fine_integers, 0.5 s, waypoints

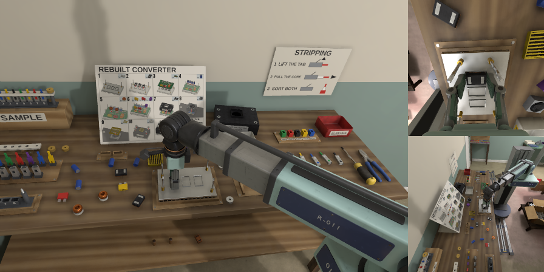R 483 -447 46, 0 0 -100, 1 -100 0, 45. Base. Camera 543 154 753, -18 -74 -64, -98 16 9
48326,-44694,4615,-31403,-122,37,4480,0,0,0

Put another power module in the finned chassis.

50457,-44020,11615,-31317,-2398,28,4481,-44,2,-1
